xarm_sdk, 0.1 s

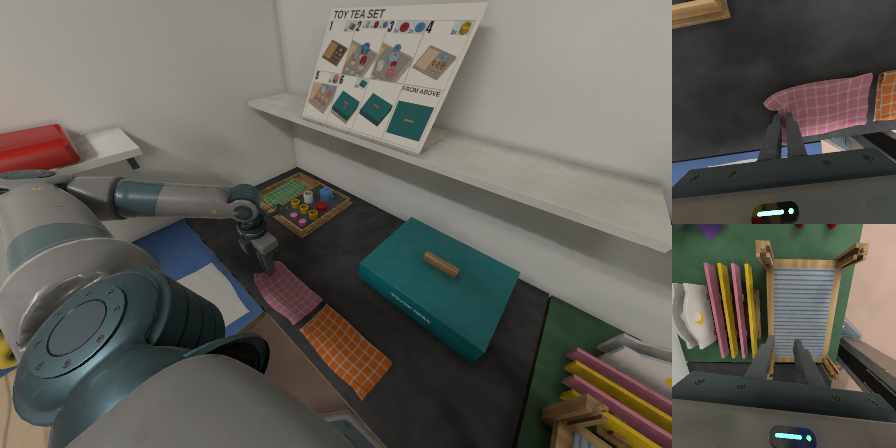R 392 -389 982, 0 3 -100, -98 21 1, 36. L 323 474 806, 2 -1 -100, -9 -100 1, 9. Base. Head 38 42. Camera 118 52 1378, 58 46 -67, 62 -79 0
right.set_servo_cartesian([392.5, -389.2, 981.6, 179.5, 1.5, -102.2])
right.set_gripper_position(238)
left.set_servo_cartesian([323.0, 474.3, 805.7, 179.2, -1.1, -5.3])
left.set_gripper_position(58)
base.move(0.0, 0.0, 0.0)
head.move(38.0, 42.1)

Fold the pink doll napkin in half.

right.set_servo_cartesian([392.5, -389.2, 981.6, 179.5, 1.6, -102.2])
left.set_servo_cartesian([324.6, 475.0, 833.0, 179.6, -1.4, -5.3])
left.set_gripper_position(48)
base.move(0.2, 0.0, 0.0)
head.move(37.9, 42.1)
